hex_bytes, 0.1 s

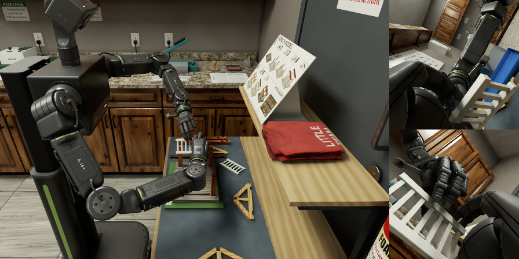R 20 581 882, 16 52 84, -2 -85 53, 56, tips 14 7 104, 18 76 105, 3 75 105, -8 34 56, -18 33 50. L -20 562 908, 35 77 -54, 13 53 84, 27, tips 12 -19 105, 20 -59 106, 5 -59 105, -8 -34 55, -18 -33 50. Base. Camera 812, 0 50 87, 100 0 0

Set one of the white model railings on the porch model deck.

8008008008008008007DF8008008008008008008008008008008008008008008008087F47FF800800800A8E800800800800800800800800800800800800800800800800800800
